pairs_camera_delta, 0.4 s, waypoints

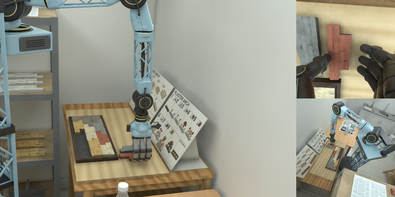R -48 263 1674, -8 94 34, 28 35 -89, 64, tips 0 -46 176, 30 41 178, 0 42 178, -30 42 178. Camera 870, 8 -94 -34

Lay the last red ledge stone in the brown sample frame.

position x=-3 y=-3 z=+9 rotation rx=-0.3 ry=+0.0 rz=-0.1 grip=-3 thumb thumb_x=+0 thumb_y=+3 thumb_z=+0 index index_x=+0 index_y=+0 index_z=+0 middle middle_x=+0 middle_y=+0 middle_z=+0 ring ring_x=+0 ring_y=+0 ring_z=+0
